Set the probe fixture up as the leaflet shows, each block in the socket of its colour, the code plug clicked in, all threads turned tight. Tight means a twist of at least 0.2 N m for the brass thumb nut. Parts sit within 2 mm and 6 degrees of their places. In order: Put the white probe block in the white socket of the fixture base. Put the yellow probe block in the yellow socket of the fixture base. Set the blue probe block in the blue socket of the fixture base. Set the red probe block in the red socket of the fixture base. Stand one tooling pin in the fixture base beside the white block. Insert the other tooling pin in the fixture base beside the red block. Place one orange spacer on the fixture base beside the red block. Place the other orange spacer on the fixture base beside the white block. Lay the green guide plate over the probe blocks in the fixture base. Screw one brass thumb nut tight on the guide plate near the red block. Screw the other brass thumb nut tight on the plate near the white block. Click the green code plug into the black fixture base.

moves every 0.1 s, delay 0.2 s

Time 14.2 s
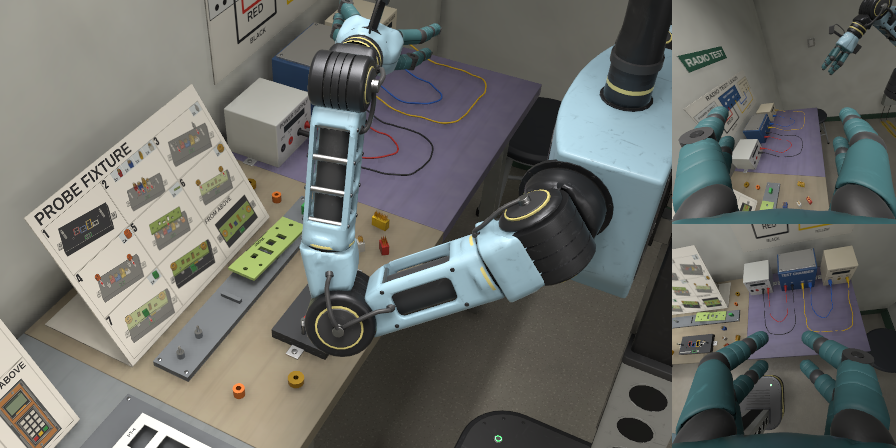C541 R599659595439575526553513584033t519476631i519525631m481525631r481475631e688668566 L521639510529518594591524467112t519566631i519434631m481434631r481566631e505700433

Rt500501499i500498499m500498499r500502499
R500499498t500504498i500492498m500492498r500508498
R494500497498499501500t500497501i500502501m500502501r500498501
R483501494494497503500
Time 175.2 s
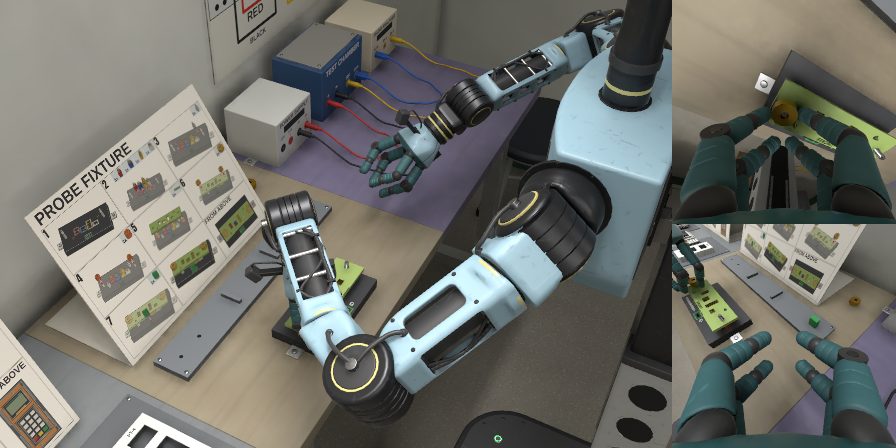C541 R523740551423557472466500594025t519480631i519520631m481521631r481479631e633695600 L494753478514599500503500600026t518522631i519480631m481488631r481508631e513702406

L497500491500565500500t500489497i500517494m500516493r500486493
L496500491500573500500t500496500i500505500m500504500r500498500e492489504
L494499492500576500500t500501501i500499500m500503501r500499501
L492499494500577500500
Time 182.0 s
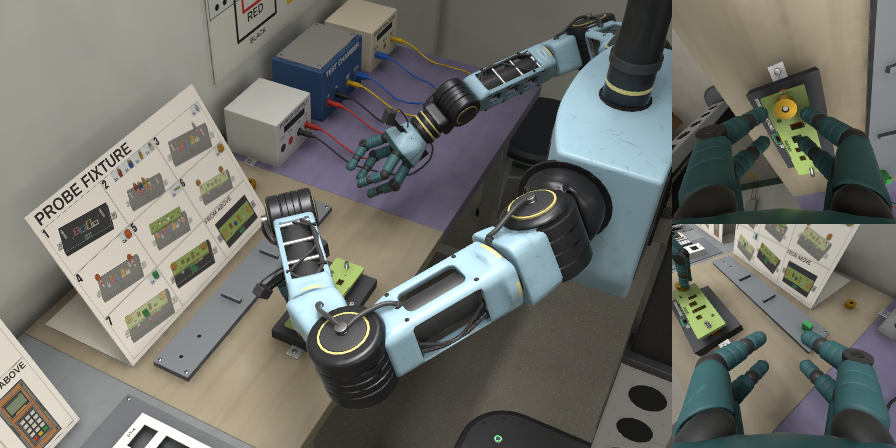C541 R515742555422557473467500594036t519474631i519526631m481526631r481474631e629697599 L493748481510599510432500573033t519524631i519476631m481476631r481524631e508686402

R436508528500509502500e450511486 L478480484500440500500
R434509528500510503500e448508483 L475485481500437500500
R434509529500510503500 L474490478500436499500
R434509528500510503500 L474492476500435499500
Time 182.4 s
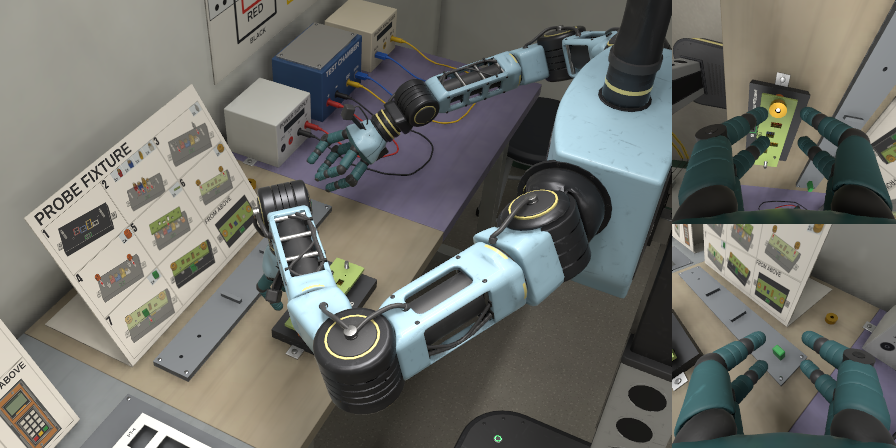C541 R495745563420555479475500597037t519474631i519526631m481527631r481473631e615701596 L486741477502599514402499522033t519524631i519476631m481476631r481524631e510682398

R437509527500509503500 L475495475500435500500
R440511526500508502500 L476496475499435500500
R448513523501507502500 L477498475498435498500
R457515520501506502500 L478499474497435495500
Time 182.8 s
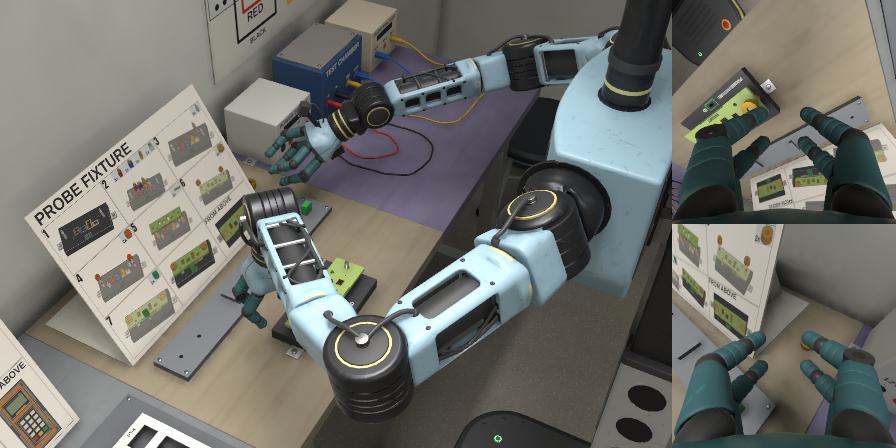C541 R474748573416553486484501599037t519474631i519526631m481527631r481473631e597702590 L477738470494599512413500451033t519524631i519476631m481476631r481524631e512680393

R471518515 L480500474495436491500e494500508
R483520509 L481500473495437486500e492500511
R494517505 L483500473497438482500
R499511502 L485501472500439480500
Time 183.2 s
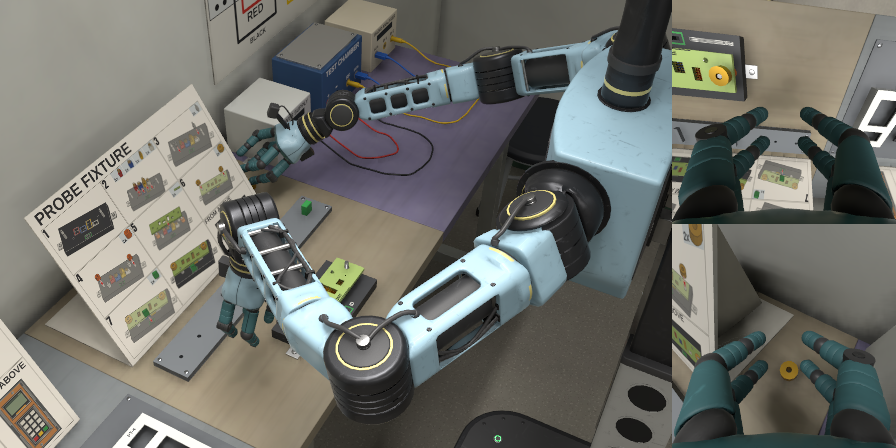C541 R460754579415552490489500599037t519474631i519526631m481527631r481473631e580702575 L469738460497600502476501403033t519524631i519476631m481476631r481524631e512679394

L487501472503439480500
R502501500500501500500 L489501472506439481500
L491502472510439483500
R502499500500501500500 L493502472513439485500
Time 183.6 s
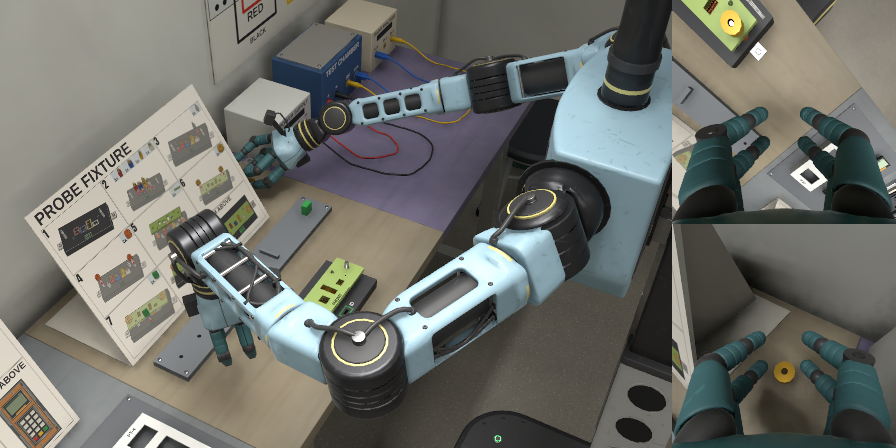C541 R459757580415552491490500599037t519474631i519526631m481527631r481473631e578703572 L465739452515599507536501407033t519524631i519476631m481476631r481524631e511680395

L494502473516439488500
L495501474518438490500
R503498499 L495501476520438494500
L496500477521438497500
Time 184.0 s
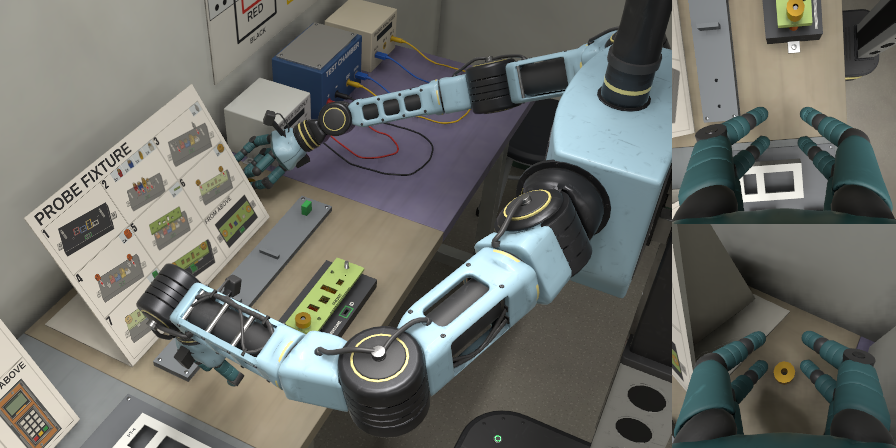C541 R459757580415552492490500600037t519474631i519526631m481527631r481473631e577703572 L462740444518593533587501451033t519524631i519476631m481476631r481524631e516678388

L496500479521439501500e541466469
L495500480520439504500
L494501480519439507500
L493502480517441510500
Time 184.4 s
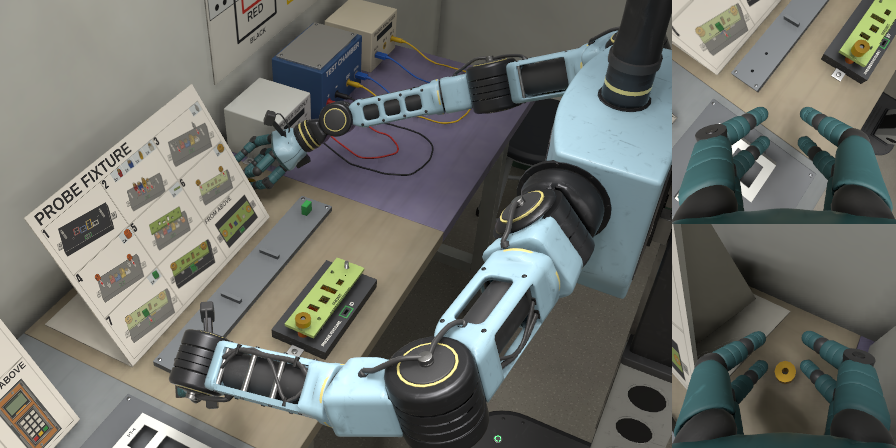C541 R459757579415552492490500600037t519474631i519526631m481527631r481473631e578703572 L459740438489582556598501518033t519524631i519476631m481476631r481524631e528669377

L495501484513452510500
L496498490510465509500
L497497497508476508500e479464520
L497499500506481507500
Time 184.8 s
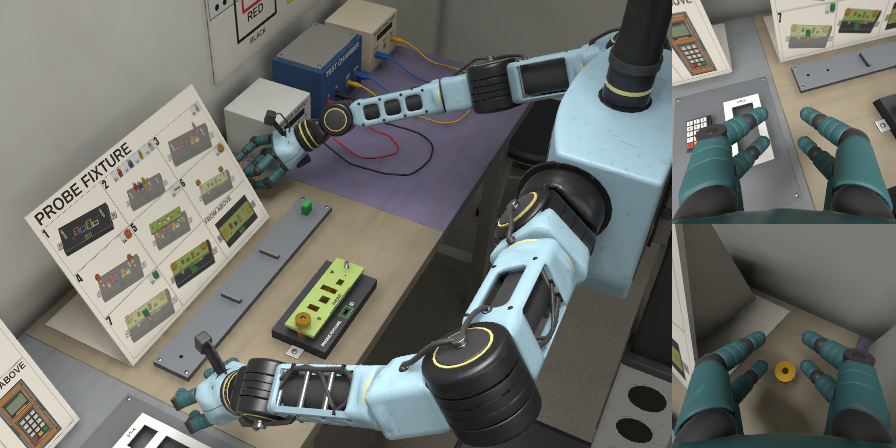C541 R459757579415552492490500600037t519474631i519526631m481527631r481473631e578703572 L455741430448570549569501572032t519524631i519476631m481476631r481524631e538659373

L496500498504481507500
L494501494504478507500
L494501491503478507500
L496500492501483505500e487499510
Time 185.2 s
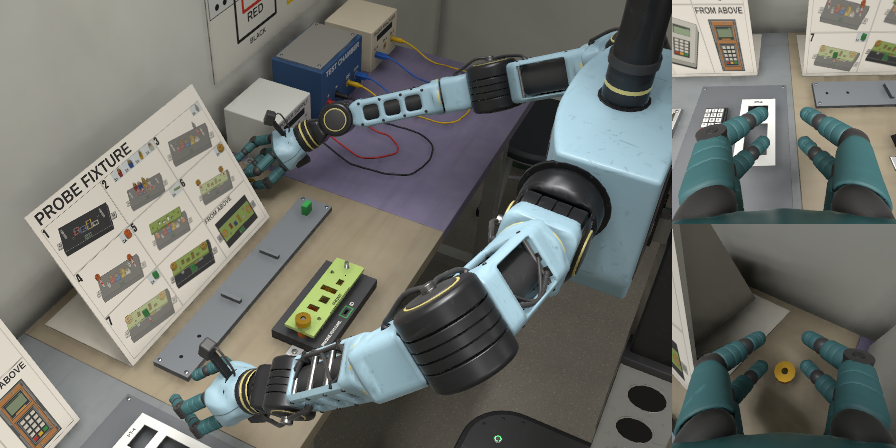C541 R459757580415552492491500600037t519474631i519526631m481527631r481473631e578703572 L452741429430561538547499588032t519524631i519476631m481476631r481524631e530647380

L499500495e492500506
Le495499504
hold
R502499500
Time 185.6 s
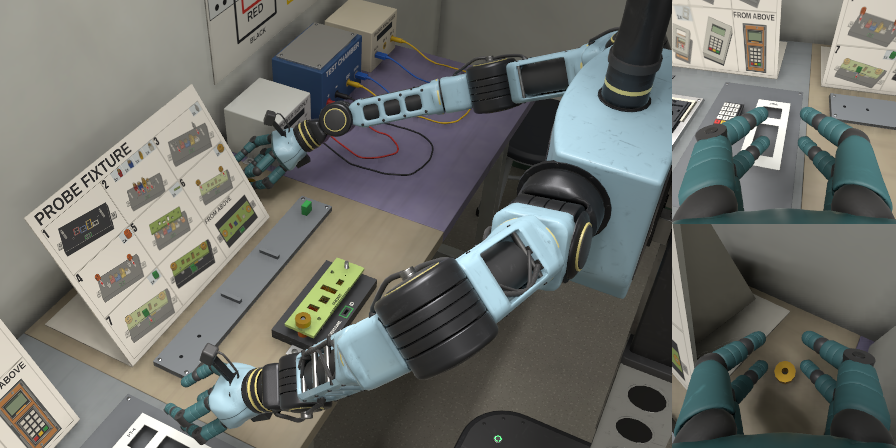C541 R459757580415552492491500600037t519474631i519526631m481527631r481473631e578703572 L451741427423558528534500594032t519524631i519476631m481476631r481524631e527646383

hold
hold
hold
hold
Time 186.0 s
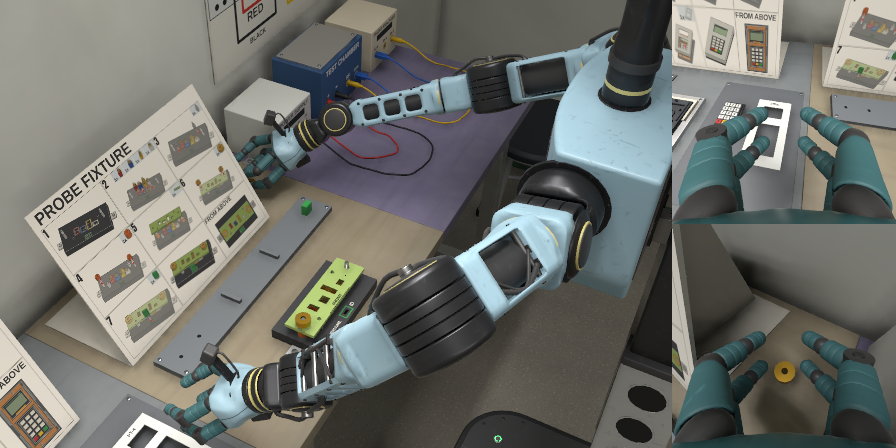C541 R459757580415552492491500600037t519474631i519526631m481527631r481473631e578703572 L451741427423558527534500594032t519524631i519476631m481476631r481524631e526646383

hold
R503498501 L502498501
hold
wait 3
R502502500
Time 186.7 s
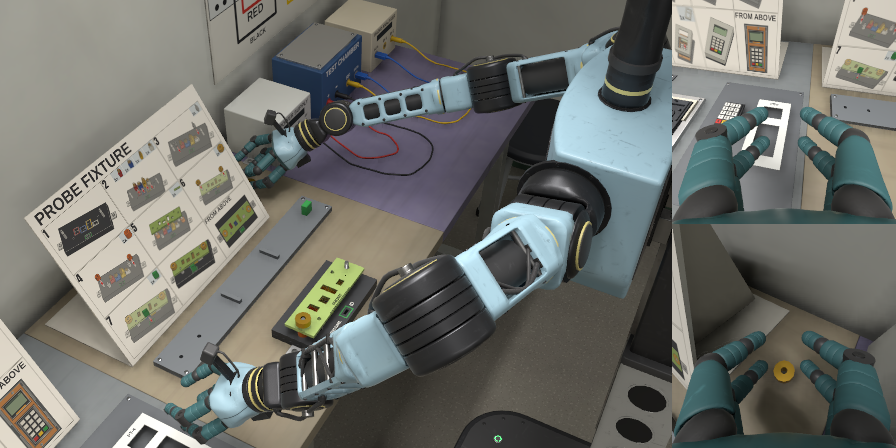C541 R459757580415552492490500600037t519474631i519526631m481527631r481473631e578703572 L451741427423558527534500594032t519524631i519476631m481476631r481524631e526646383

R502505499
R502506499
R502506499
R502506500
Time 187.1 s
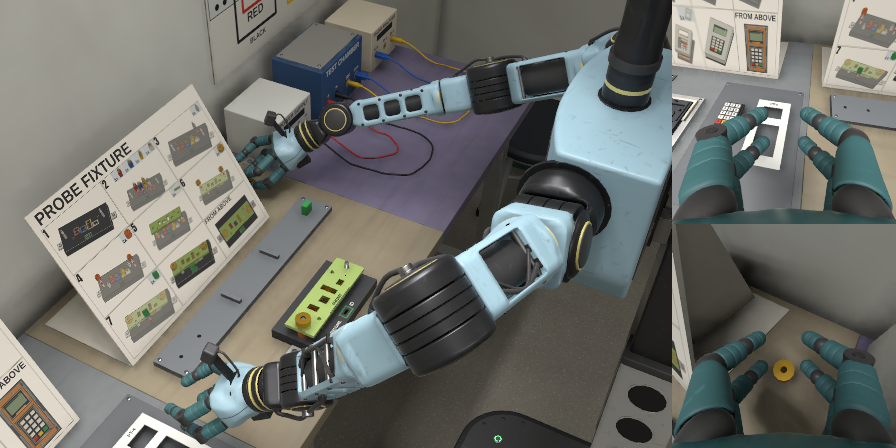C541 R459758580415552492490500600037t519474631i519526631m481527631r481473631e577704571 L451741427423558528534500594032t519524631i519476631m481476631r481524631e526646383

R502507500
R502506500
hold
hold
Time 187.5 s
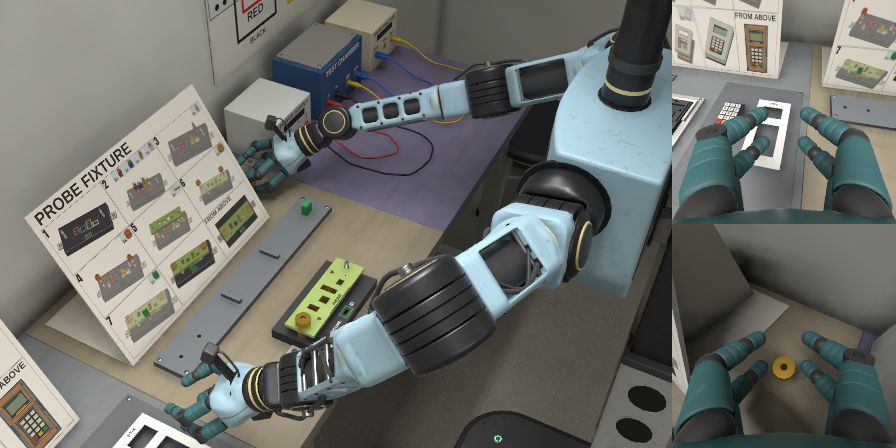C541 R459760580415552492490500600037t519474631i519526631m481527631r481473631e577704569 L451741427423558528534500594032t519524631i519476631m481476631r481524631e526646383

hold
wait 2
Rt500511500i500488500m500488500r500512500
hold
Rt500504500i500497500m500497500r500503500
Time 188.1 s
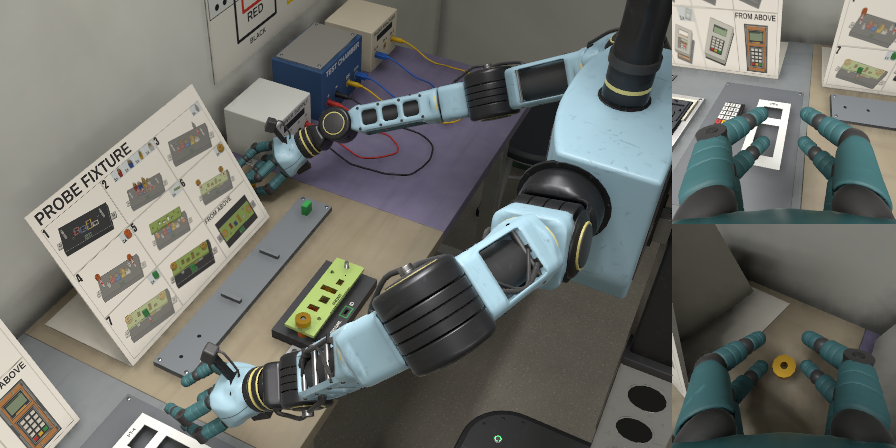C541 R459761580415552492490500600036t519474631i519526631m481526631r481473631e576705568 L451741427423558528534500594032t519524631i519476631m481476631r481524631e526646383

Rt500507498i500488496m500487496r500512496
Rt500515493i500477488m500474487r500526487
Rt500524487i500464478m500461476r500538477
Rt500521488i500470479m500460474r500539474
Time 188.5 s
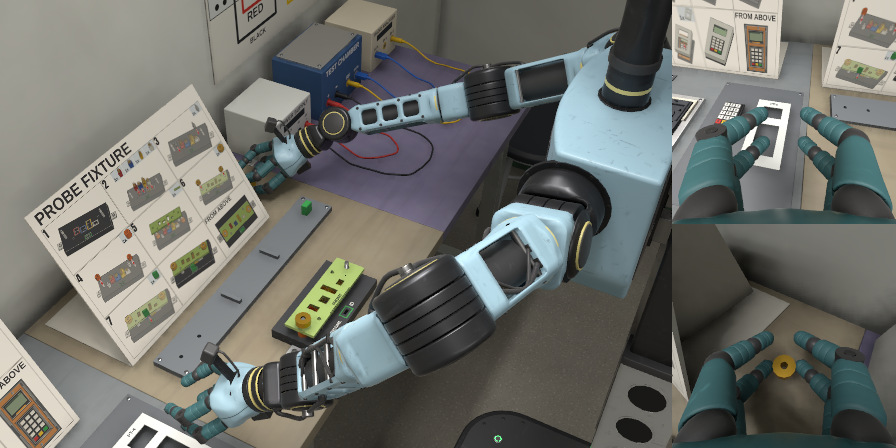C541 R459761580415552492490500600019t519482631i519517631m481519631r481481631e576705568 L451741427423558528534500594032t519524631i519476631m481476631r481524631e526646383

Rt500512494i500482489m500464479r500535479
Rt500505498i500491495m500472486r500527487
Rt500498501i500499500m500481492r500519493
Rt500492502i500509503m500491496r500509497
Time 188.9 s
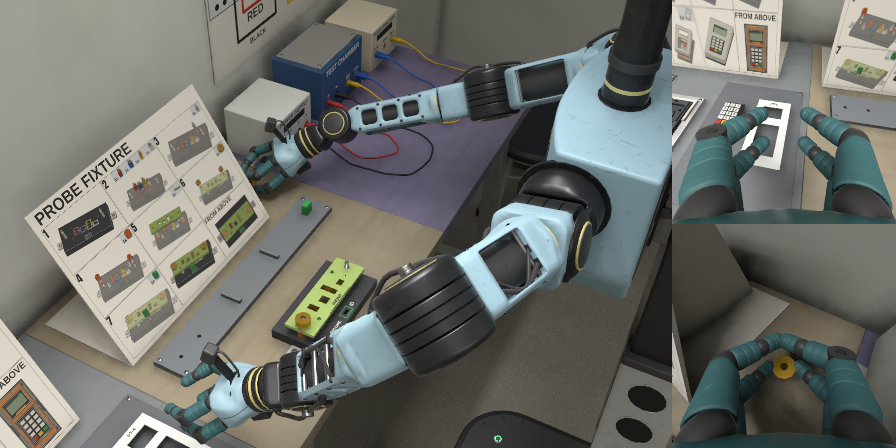C541 R459761580415552492490500600000t519493626i519503624m481517631r481483630e576705568 L451741427423558528534500594032t519524631i519476631m481476631r481524631e526646383

Rt500489503i500515505m500497499r500503499
Rt500491503i500513505
Rt500505499i500495498m500481493r500518493
Rt500519491i500475485m500467482r500533482
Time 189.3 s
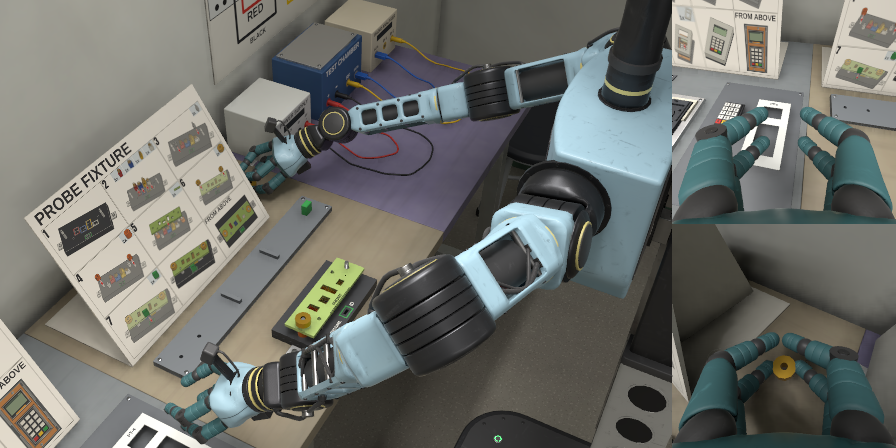C541 R459761580415552492490500600007t519486628i519509627m481519631r481482631e576705568 L451741427423558528534500594032t519524631i519476631m481476631r481524631e526646383

Rt500525487i500466477m500460474r500540474
Rt500517490i500475483
Rt500508496i500487492m500467481r500533482
Rt500502499i500496498m500475488r500524489
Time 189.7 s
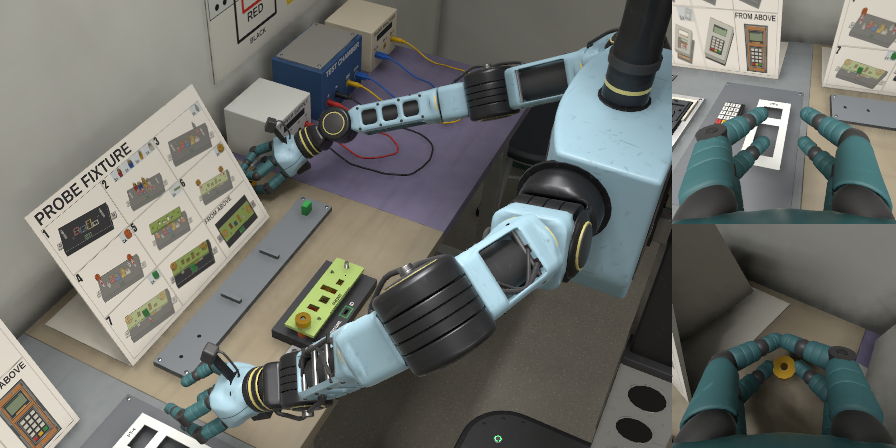C541 R459761580415552492490500600000t519493626i519503623m481517630r481483630e576705568 L451741427423558528534500594032t519524631i519476631m481476631r481524631e526646383

Rt500496502i500504502m500484494r500515494
Rt500490504i500513505m500494498r500506498
Rt500489504i500515506m500497499r500503499
Rt500497501i500506502m500489496r500510496
Rt500512494i500484492m500473487r500527488
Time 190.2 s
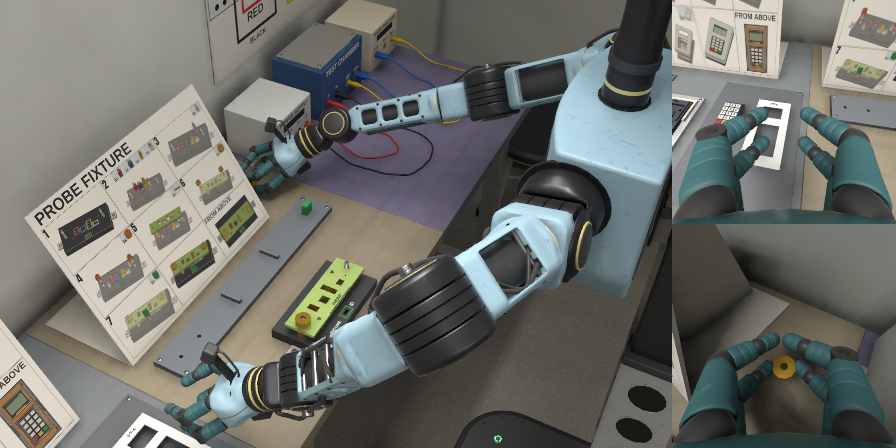C541 R459761580415552492490500600011t519484629i519511627m481519631r481482630e576705568 L451741427423558528534500594032t519524631i519476631m481476631r481524631e526646383

Rt500524487i500468479m500460475r500539476
Rt500521489i500470480m500460474r500539475
Rt500511494i500483489m500463477r500536478
Rt500505498i500492496m500471485r500528485
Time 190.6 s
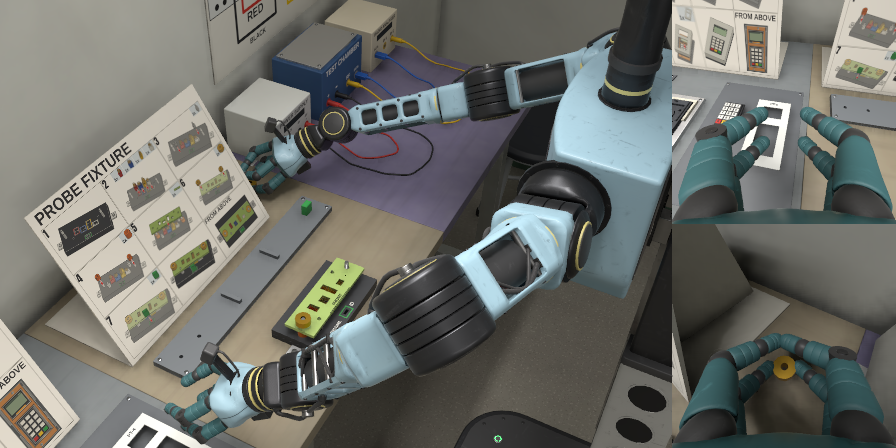C541 R459761580415552492490500600000t519492625i519502623m481517630r481483630e576705568 L451741427423558528534500594032t519524631i519476631m481476631r481524631e526646383

Rt500499501i500501501m500479491r500520492
Rt500492503i500509504m500489496r500510496
Rt500488504i500516506m500497499r500503499
Rt500490504r500503499
Rt500504499i500495498m500481493r500519493
Rt500519491i500474485m500466482r500534482
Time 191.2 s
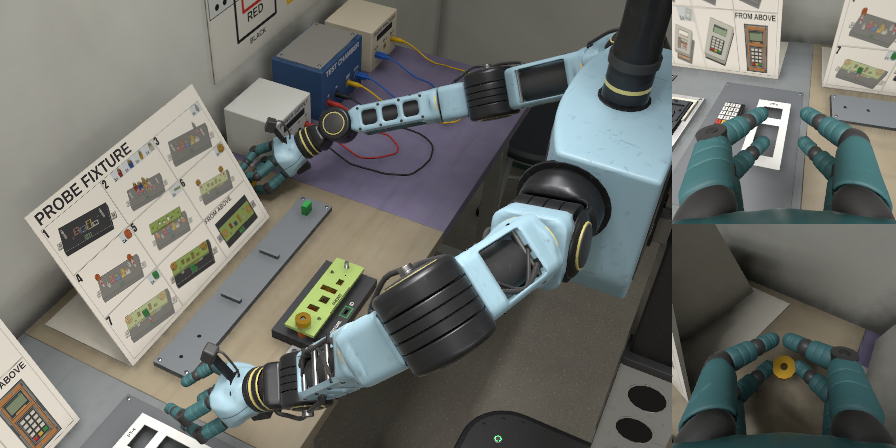C541 R459761580415552492490500600007t519486628i519509626m481518631r481482630e576705568 L451741427423558528534500594032t519524631i519476631m481476631r481524631e526646383

Rt500525486i500466477m500460474r500540474
Rt500517490i500475483r500539475
Rt500508496i500488493m500467481r500533481
Rt500502500i500497499m500475488r500524489
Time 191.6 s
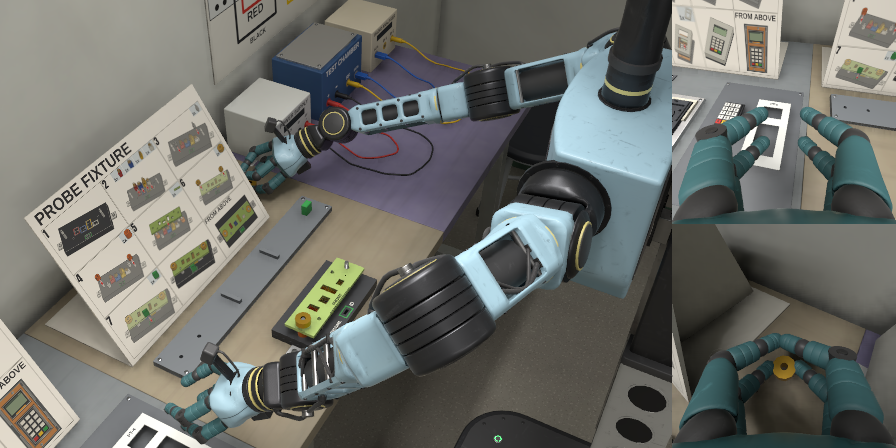C541 R459761580415552492490500600000t519492625i519502623m481517631r481483630e576705568 L451741427423558528534500594032t519524631i519476631m481476631r481524631e526646383

Rt500496503i500505503m500484494r500515494
Rt500490504i500514506m500494498r500506498
Rt500489504i500516506m500497499r500503499
Rt500496501i500506502m500489496r500510496
Rt500512494i500484491m500473487r500527487
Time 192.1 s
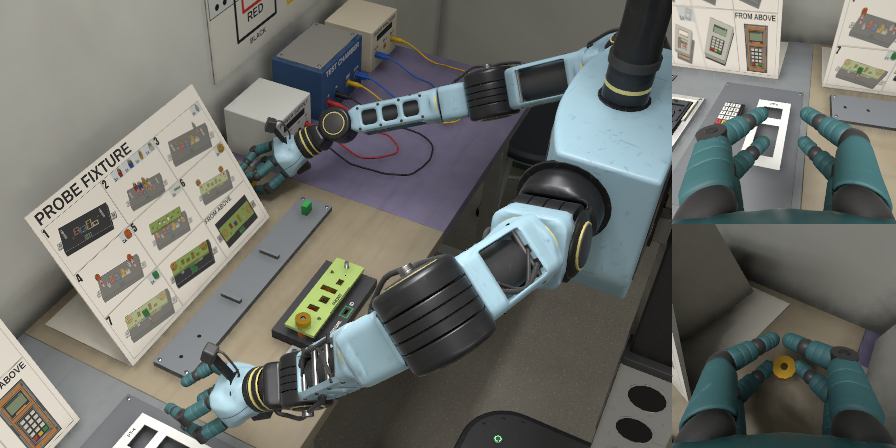C541 R459761580415552492490500600007t519486629i519509627m481518631r481482631e576705568 L451741427423558528534500594032t519524631i519476631m481476631r481524631e526646383

Rt500524487i500467479m500460475r500539476
Rt500522488i500470480m500460474r500539475
Rt500511495i500484490m500463478r500536479
Rt500505498i500493496m500471485r500529485
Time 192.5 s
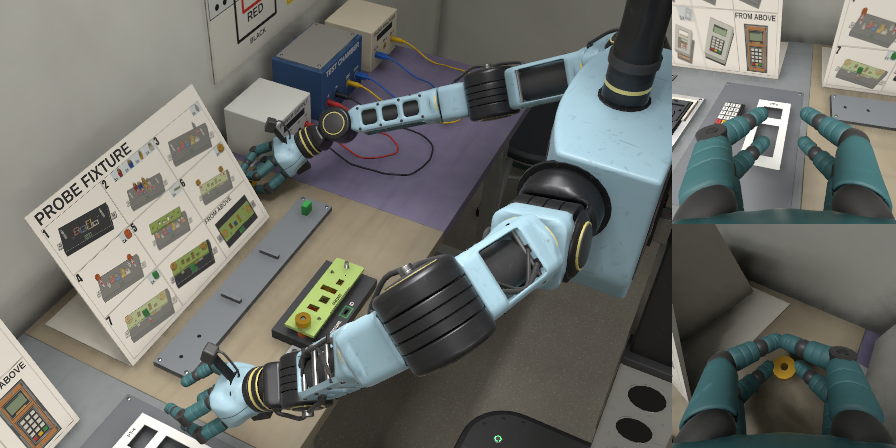C541 R459761580415552492490500600000t519492625i519502623m481517630r481483630e576705568 L451741427423558528534500594032t519524631i519476631m481476631r481524631e526646383

Rt500498501i500501501m500480491r500520492
Rt500492503i500510504m500489496r500511496
Rt500488504i500516506m500497499r500503499
R502494500t500495503i500508504m500490497r500510497
R502487500t500510496i500487494m500473488r500526488
R503476498t500524488i500469480m500461475r500539476
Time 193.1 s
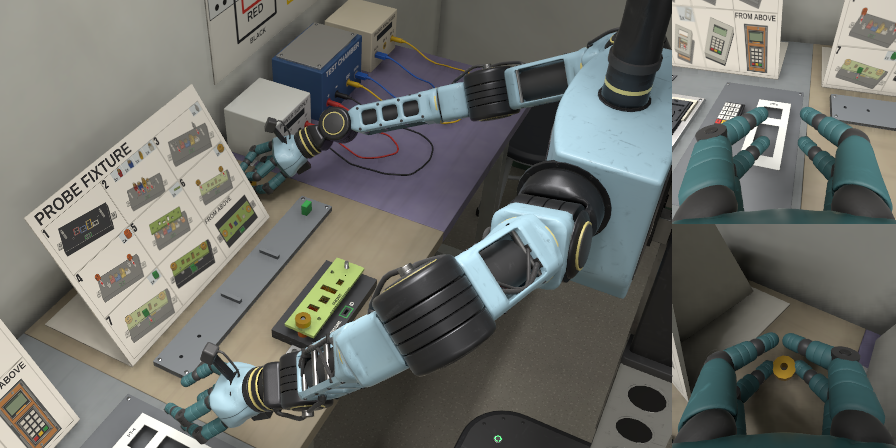C541 R459761580415552492490500600008t519485628i519509626m481518631r481482630e576705568 L451741427423558528534500594032t519524631i519476631m481476631r481524631e526646383

R506467494i500470480m500460474r500540474e513482534
R513462486500499500500t500511494i500484489m500464478r500537478e519479540
R523463473499498500500t500505498i500493496m500471485r500529485
R532468461t500499501i500501501m500480491r500520491
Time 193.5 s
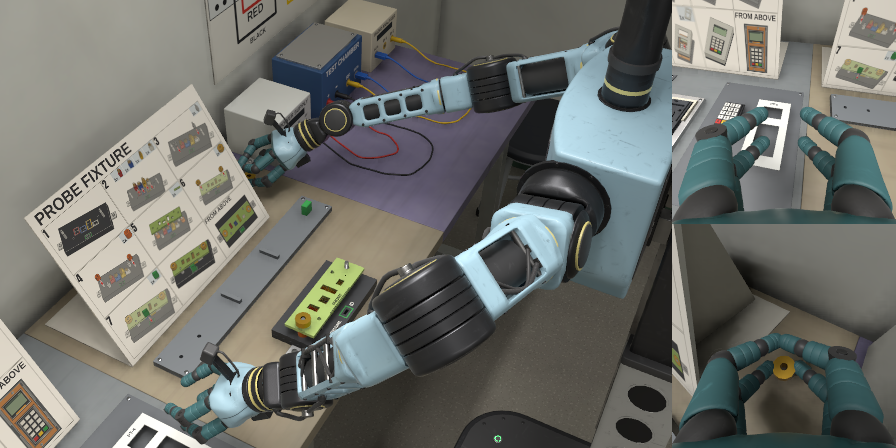C541 R459755579415552492491499600000t519492625i519502623m481517630r481483630e579702574 L451741427423558528534500594032t519524631i519476631m481476631r481524631e526646383

R538475451500498500500t500492503i500510504m500489496r500511496
R541482446500498501500t500488504i500516506m500497499r500503499
R542487444500498501500e529521506
R543490443500498501500t500504498i500495497m500481492r500519492e525520502
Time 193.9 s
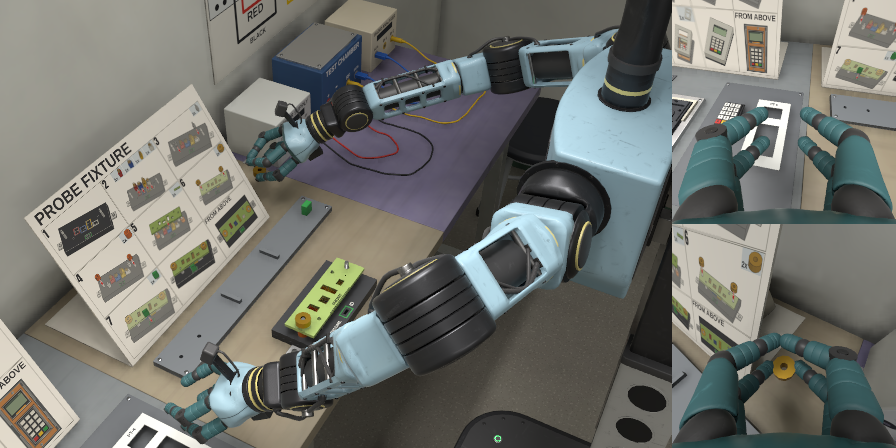C541 R467745569415552491489500599000t519490627i519504624m481518631r481482630e588701585 L451741427423558528534500594032t519524631i519476631m481476631r481524631e527646383

R543492443500497501500t500519491i500474486m500466482r500534482
R543493443t500525487i500466478m500460474r500540474
R543494442499497500500t500517491i500476484r500539475
R543494442t500511495i500485490m500464478r500536478e513520489
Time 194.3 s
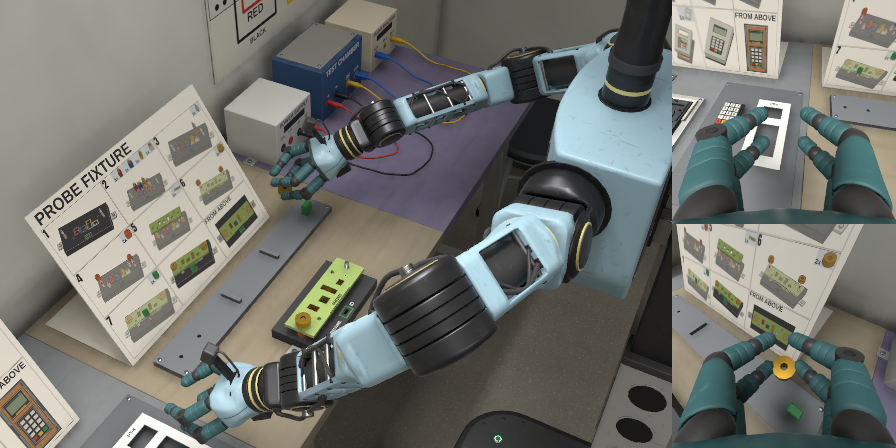C541 R482742548415552489486499599000t519492625i519503623m481517630r481483630e599709586 L451741427423558528534500594032t519524631i519476631m481476631r481524631e527646383

R543494442500498500500t500505498i500493496m500471485r500529485e511519487
R541495444500498500500t500499501i500502501m500480491r500520491e508519485
R539497448500498500500t500493503i500510504m500489496r500511496e507519483
R534502455t500488504i500517506m500497499r500503499e506518482
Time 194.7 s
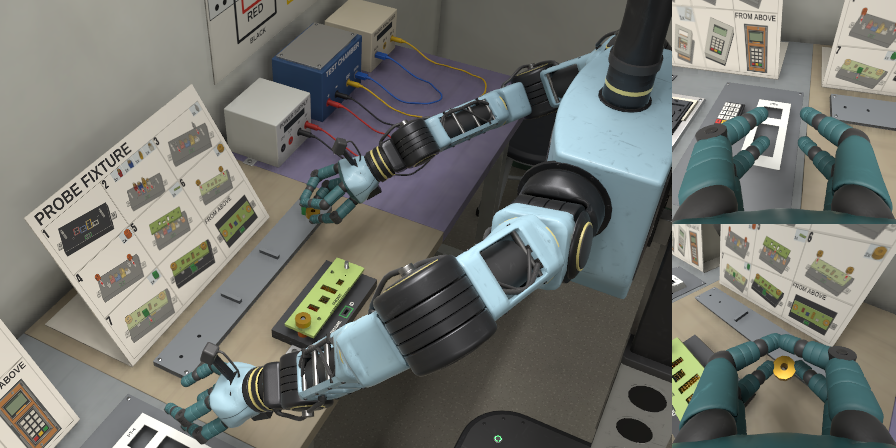C541 R495740529416552486484500599000t519491626i519502623m481517630r481483630e603716582 L451741427423558528534500594032t519524631i519476631m481476631r481524631e526646383

R528508463t500495503i500508504m500489497r500510497e506517483
R521513473500499500500t500510496i500487494m500473488r500526488
R513516484t500523488i500469480m500460475r500539476
R507514492t500521488i500470480m500460474r500540474
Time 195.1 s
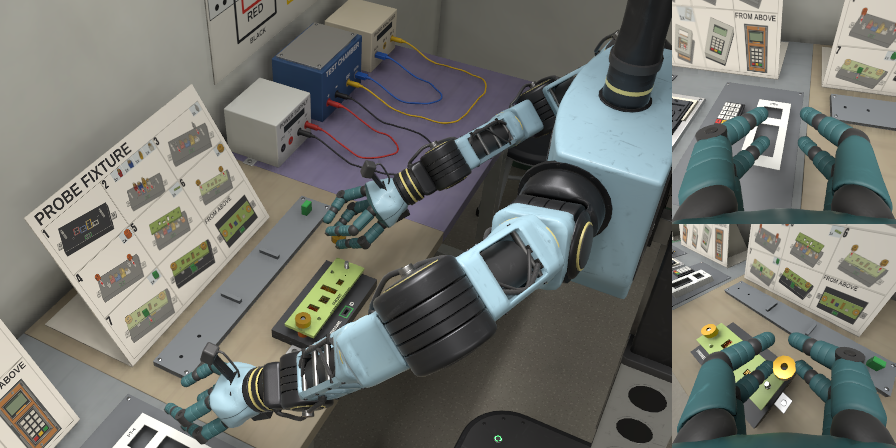C541 R505741515416552485483499598016t519482629i519514628m481519631r481482630e605720577 L451741427423558528534500594032t519524631i519476631m481476631r481524631e526646383

R503510497t500511494i500484489m500464477r500537478
Rt500504498i500493496m500471485r500529485
Rt500498501i500501501m500480491r500520491
Rt500492503i500510504m500489496r500511496
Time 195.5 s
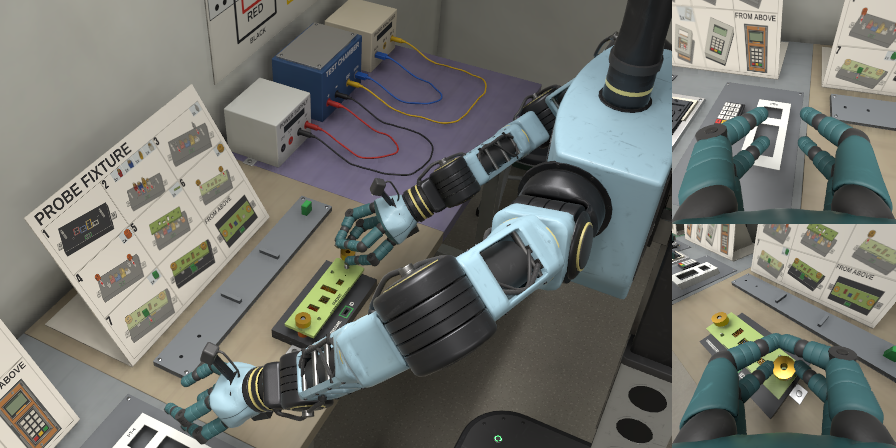C541 R507746511416552485482499598000t519492625i519502623m481517631r481483630e606723575 L451741427423558528534500594032t519524631i519476631m481476631r481524631e526646383

Rt500488505i500517507m500497499r500503499
Rt500495503i500508504m500490497r500510497
Rt500510496i500487494m500474488r500526488
R501499501t500524487i500469479m500461475r500539475
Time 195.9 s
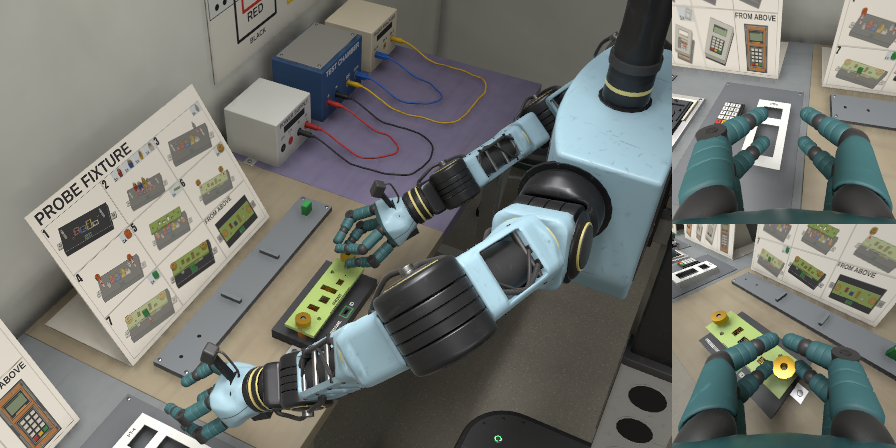C541 R507746511416552485482499598008t519485628i519509626m481518631r481482631e607723574 L451741427423558528534500594032t519524631i519476631m481476631r481524631e526646383

Rt500522488i500470480m500460474r500540475
Rt500511494i500484489m500463477r500536478
Rt500504498i500493496m500471485r500529485
Rt500498501i500501501m500480491r500520491
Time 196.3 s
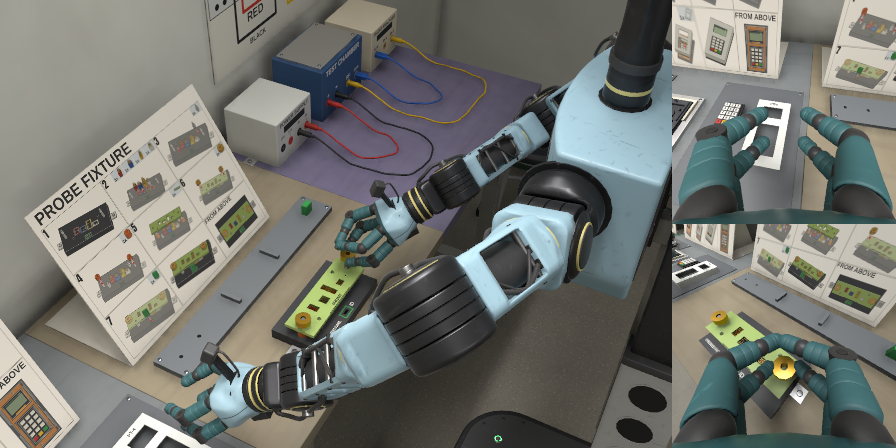C541 R507746511416552485482499598000t519491626i519502623m481517631r481483630e607723575 L451741427423558528534500594032t519524631i519476631m481476631r481524631e526646383

Rt500492503i500510504m500489496r500511496
Rt500488504i500517506m500497499r500503499
Rt500491504i500514506
Rt500506498i500493498m500479492r500520492
Rt500521490i500473484m500465480r500535480
Rt500525487i500466478m500460474r500540475
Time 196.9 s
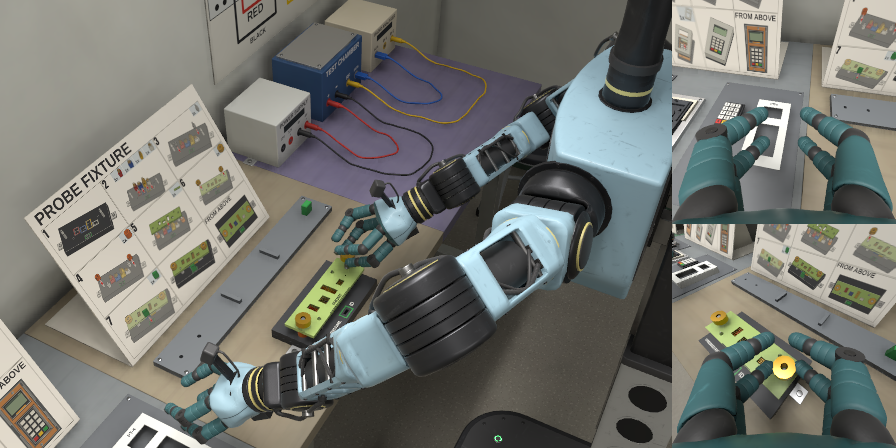C541 R507746511416552485482499598017t519481630i519515628m481519631r481481631e607723575 L451741427423558528534500594032t519524631i519476631m481476631r481524631e526646383

Rt500516491i500477484
Rt500508496i500488493m500467481r500533482
R501500501t500502499i500496498m500475488r500525488
R500501500500500499500t500496502i500505503m500484494r500516494
R500503500500500498500t500489504i500514505m500494498r500506498
R500504500t500489504i500515506m500497499r500503499
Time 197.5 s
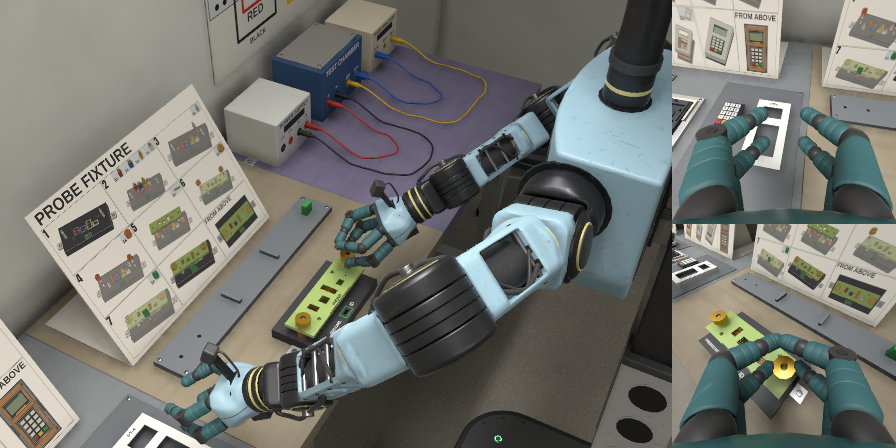C541 R507746511416552485482499598000t519491626i519503623m481517631r481483630e606723575 L451741427423558528534500594032t519524631i519476631m481476631r481524631e526646383

R501505500t500498501i500504502m500488496r500512496
R501505501t500514494i500482491m500472486r500528486
R501505501t500525487i500467478m500459474r500540474
R501505500t500520489i500471481m500460474
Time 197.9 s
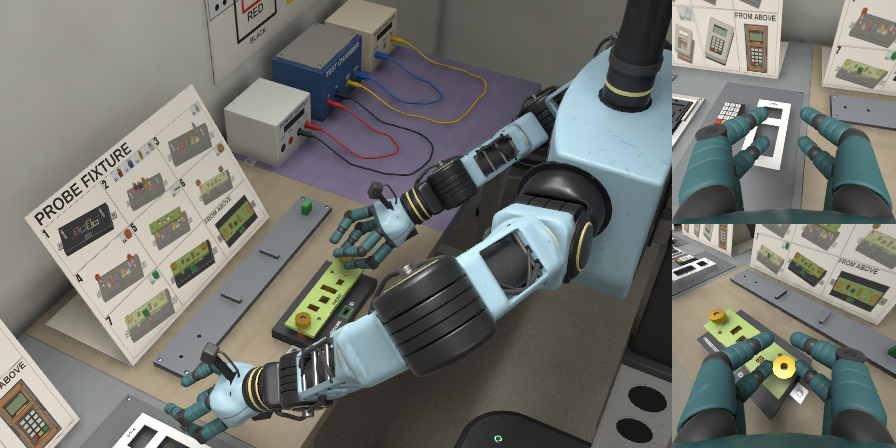C541 R507747511417554485482500598017t519482630i519515628m481519631r481481631e606723574 L451741427423558528534500594032t519524631i519476631m481476631r481524631e526646383

R501505500t500510495i500484490m500464479r500535479
Rt500504498i500493496m500472485r500528486
Rt500498501i500502501m500481492r500519492
Rt500492504i500510505m500490497r500510497
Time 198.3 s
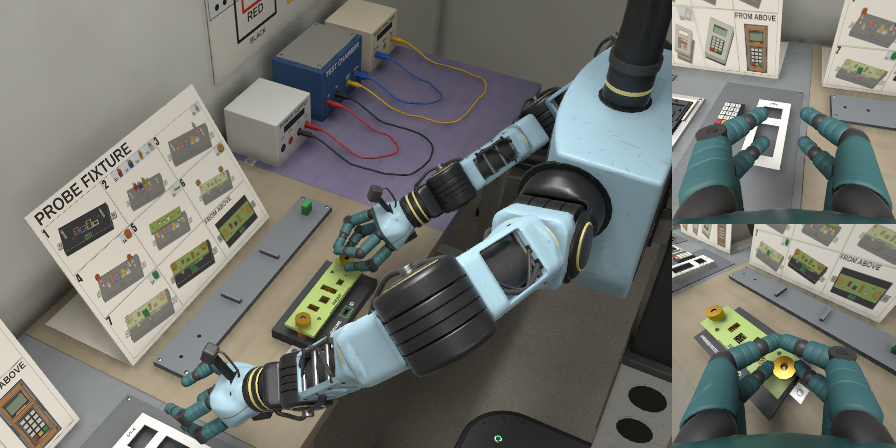C541 R507750511417554485482500598000t519492626i519502623m481517631r481483630e607724574 L451741427423558528534500594032t519524631i519476631m481476631r481524631e526646383

Rt500488504i500516506m500497499r500503499
Rt500491503
Rt500506497i500492496m500479491r500520491
Rt500521490i500472484m500465480r500535481
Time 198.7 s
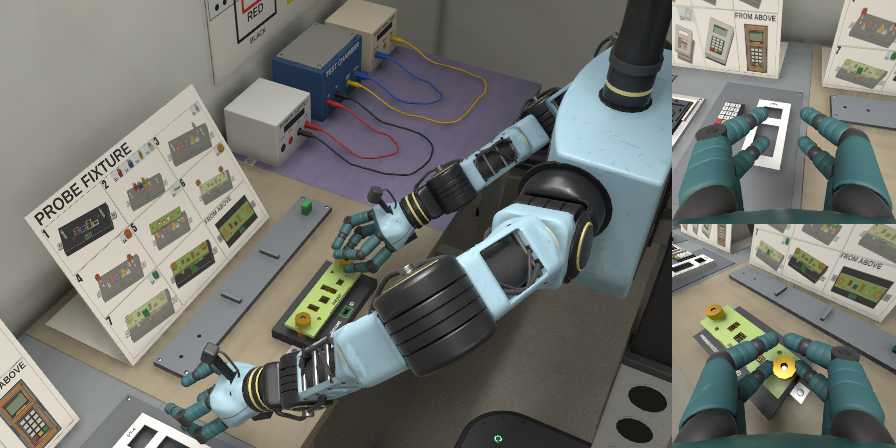C541 R507750511417554485482500598008t519485629i519510627m481518631r481482631e607724574 L451741427423558528534500594032t519524631i519476631m481476631r481524631e526646383

Rt500524487i500466478m500460474r500540474
Rt500516492i500477485r500539475
Rt500508497i500488493m500467482r500533482
Rt500502499i500496498m500475488r500524488
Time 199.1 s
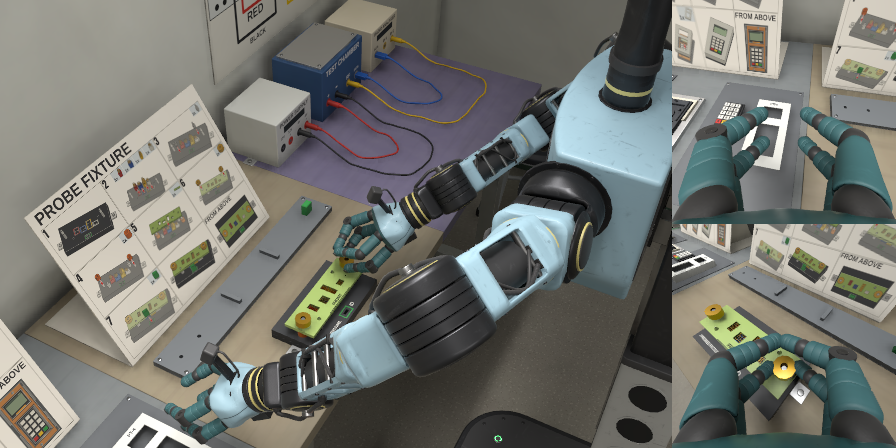C541 R507750511417554485482500598000t519492625i519502623m481517630r481483630e607724574 L451741427423558528534500594032t519524631i519476631m481476631r481524631e526646383

Rt500496502i500505502m500484494r500515494
Rt500490504i500514505m500494498r500506498
Rt500489504i500516506m500497499r500503499
Rt500489503i500515505m500500499r500501500
Rt500490502i500514503m500505500r500495500
Rt500491501i500512502m500507500r500493500
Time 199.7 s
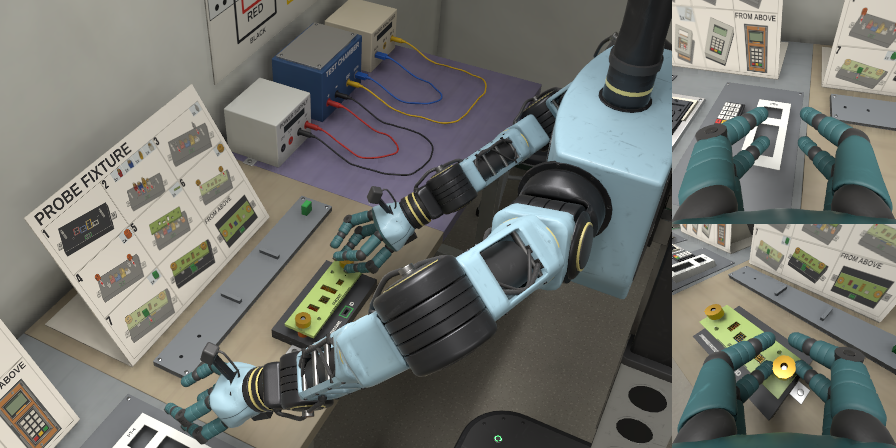C541 R507750511417554485482500598016t519482630i519514628m481519631r481481630e607724574 L451741427423558528534500594032t519524631i519476631m481476631r481524631e526646383

Rm500507501r500492501
Rt500497500i500504501r500495500
hold
Rt500501500m500501500r500499500
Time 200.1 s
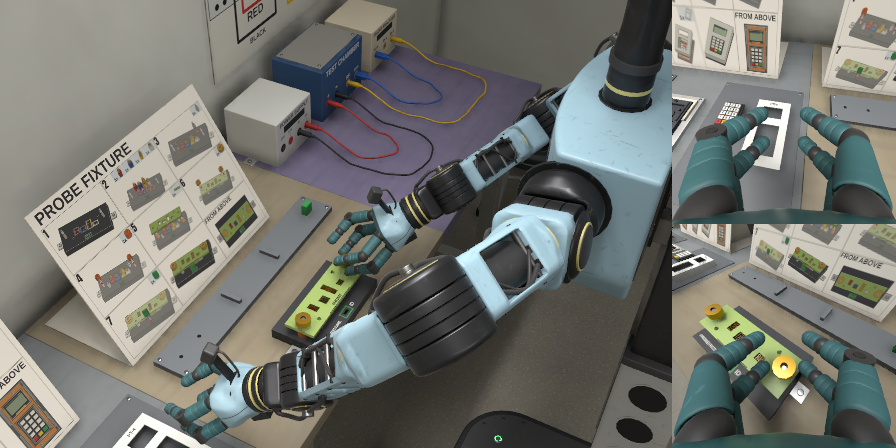C541 R507750511417554485482500598038t519472631i519527631m481525631r481475631e607724574 L451741427423558528534500594032t519524631i519476631m481476631r481524631e526646383

hold
Ri500499500
Rt500501500
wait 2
R501497500501498499500
R501491500501496498500
R500489500502489496500
R500490500502481493500e481470526
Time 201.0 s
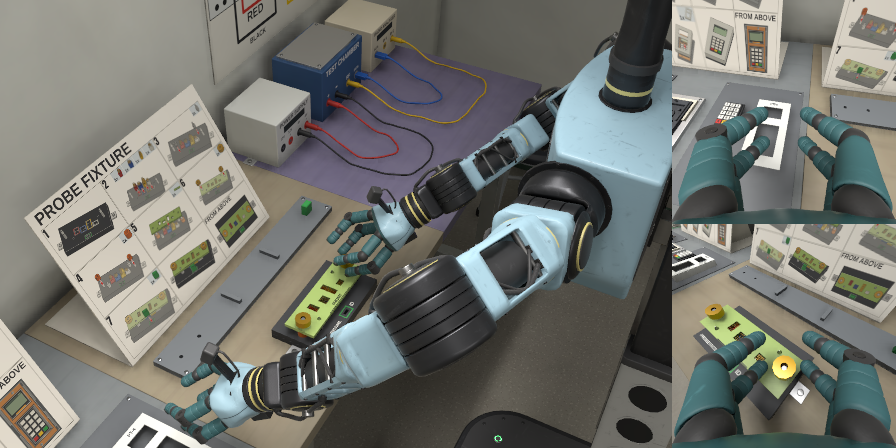C541 R507750511417554484481500598037t519473631i519527631m481527631r481473631e607724574 L451741427423558528534500594032t519524631i519476631m481476631r481524631e526646383

R499492499504471489500e473457532
R499493499506464487500e466446532 L501499501
R499493499508459486500
R499492498510457486500
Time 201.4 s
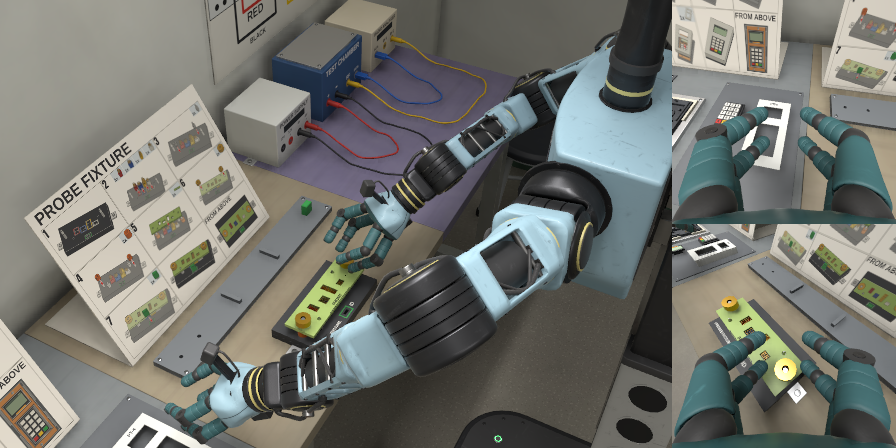C541 R507747510428562469460498591037t519474631i519527631m481527631r481473631e602716580 L451741427423558528534500594032t519524631i519476631m481476631r481524631e526646383

R499492498512456487500
R500492496513455488500
R501492494514454490500
R503493493515454492500
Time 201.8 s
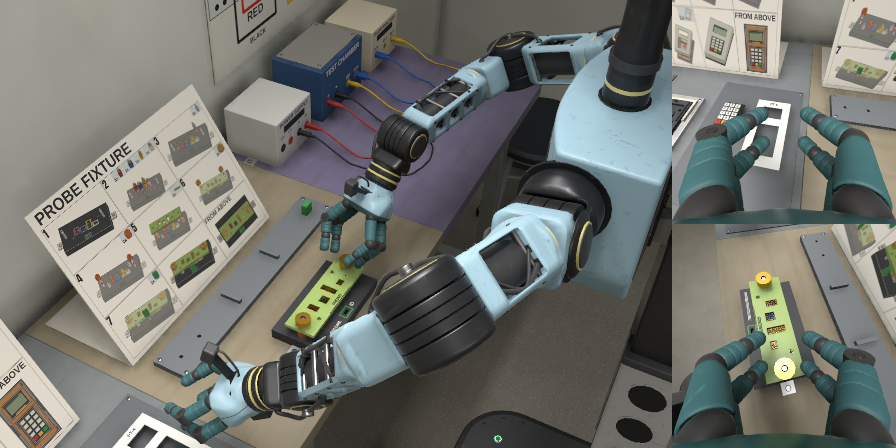C541 R507746509462578450419498558037t519474631i519527631m481527631r481473631e586696586 L451741427423558527534500594032t519524631i519476631m481476631r481524631e526646383

R504494493516454494500
R505495493517454496500
R506496493518455499500
R507497494518455501500
